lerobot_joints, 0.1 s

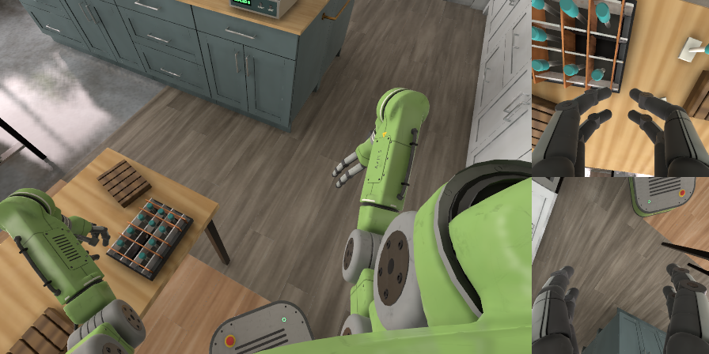R joints 36 -26 80 63 113 156 -2, 384 -414 973, 0 0 -100, 19 98 0, 126, tips 18 -74 147, 18 74 147, -18 74 147, -18 -74 147. L joints 24 12 7 92 123 144 62, 469 370 861, 0 0 -100, -80 60 0, 24, tips 18 20 146, 18 -20 147, -18 -20 147, -18 20 146. Torso joints 761. Base. Camera 98 -23 1594, 51 -17 -84, -32 -95 0
{"right_j1.pos": 35.7, "right_j2.pos": -26.5, "right_j3.pos": 79.7, "right_j4.pos": 62.5, "right_j5.pos": 113.2, "right_j6.pos": 156.1, "right_j7.pos": -1.7, "right_grip.pos": 100, "right_thumb_x.pos": 18.5, "right_thumb_y.pos": -73.8, "right_thumb_z.pos": 146.7, "right_index_x.pos": 18.4, "right_index_y.pos": 73.7, "right_index_z.pos": 146.7, "right_middle_x.pos": -18.4, "right_middle_y.pos": 73.7, "right_middle_z.pos": 146.7, "right_ring_x.pos": -18.4, "right_ring_y.pos": -73.7, "right_ring_z.pos": 146.7, "left_j1.pos": 24.1, "left_j2.pos": 12.4, "left_j3.pos": 6.9, "left_j4.pos": 91.9, "left_j5.pos": 122.9, "left_j6.pos": 144.3, "left_j7.pos": 62.1, "left_grip.pos": 19, "left_thumb_x.pos": 18.0, "left_thumb_y.pos": 19.9, "left_thumb_z.pos": 146.2, "left_index_x.pos": 18.4, "left_index_y.pos": -20.4, "left_index_z.pos": 146.6, "left_middle_x.pos": -18.4, "left_middle_y.pos": -20.2, "left_middle_z.pos": 146.6, "left_ring_x.pos": -18.4, "left_ring_y.pos": 19.8, "left_ring_z.pos": 146.4, "t1.pos": 761.0, "forward.pos": 0.0, "left.pos": 0.0, "turn_left.pos": 0.0}

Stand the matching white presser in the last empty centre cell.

{"right_j1.pos": 35.7, "right_j2.pos": -26.4, "right_j3.pos": 79.7, "right_j4.pos": 62.5, "right_j5.pos": 113.2, "right_j6.pos": 156.1, "right_j7.pos": -1.6, "right_grip.pos": 100, "right_thumb_x.pos": 18.5, "right_thumb_y.pos": -73.8, "right_thumb_z.pos": 146.7, "right_index_x.pos": 18.4, "right_index_y.pos": 73.6, "right_index_z.pos": 146.7, "right_middle_x.pos": -18.4, "right_middle_y.pos": 73.6, "right_middle_z.pos": 146.7, "right_ring_x.pos": -18.4, "right_ring_y.pos": -73.6, "right_ring_z.pos": 146.7, "left_j1.pos": 29.2, "left_j2.pos": 12.9, "left_j3.pos": 6.0, "left_j4.pos": 92.7, "left_j5.pos": 122.2, "left_j6.pos": 145.1, "left_j7.pos": 76.9, "left_grip.pos": 19, "left_thumb_x.pos": 18.0, "left_thumb_y.pos": 19.2, "left_thumb_z.pos": 146.2, "left_index_x.pos": 18.4, "left_index_y.pos": -20.5, "left_index_z.pos": 146.6, "left_middle_x.pos": -18.4, "left_middle_y.pos": -20.6, "left_middle_z.pos": 146.7, "left_ring_x.pos": -18.4, "left_ring_y.pos": 20.0, "left_ring_z.pos": 146.4, "t1.pos": 761.0, "forward.pos": -0.1, "left.pos": -0.1, "turn_left.pos": 0.0}
